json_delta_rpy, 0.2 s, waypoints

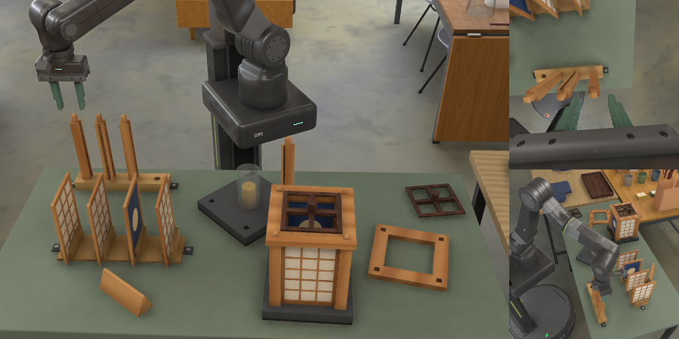R 140 -558 252, 0 0 -100, -47 -88 0, 42. Base. Camera 1502 -703 1013, -73 34 -60, 43 90 -2

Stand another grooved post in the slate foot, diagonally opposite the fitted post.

{"arm": {"position": {"x": 0.5, "y": 1.3, "z": -17.5}, "rotation": {"roll": -0.2, "pitch": 0.2, "yaw": -0.3}}}
